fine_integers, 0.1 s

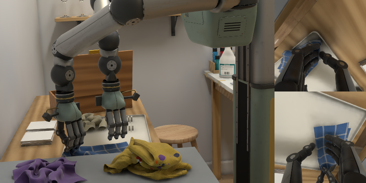R 450 73 60, 0 3 -100, -18 98 3, 26, tips 0 -23 145, 23 21 147, 0 20 147, -23 21 147. L 604 105 45, -1 1 -100, 61 -79 -1, 0, tips 0 5 142, 23 -10 147, 0 -11 146, -23 -10 147. Base. Camera 665 1471 511, -21 -95 -22, -97 22 -5
44991,7309,5990,-2758,31248,500,2550,0,-2277,14491,2303,2081,14668,0,2043,14672,-2303,2102,14661,60364,10495,4534,-29609,-10117,83,0,0,544,14245,2303,-1031,14667,0,-1105,14567,-2303,-1005,14704,0,0,0

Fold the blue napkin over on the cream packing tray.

44582,7541,4406,-2749,31241,496,2575,0,-2275,14530,2303,2006,14670,0,2076,14681,-2303,2113,14653,60367,10491,4524,-29605,-10114,84,52,0,-91,13934,2303,-1002,14658,0,-164,14158,-2303,-986,14702,3,-3,-2
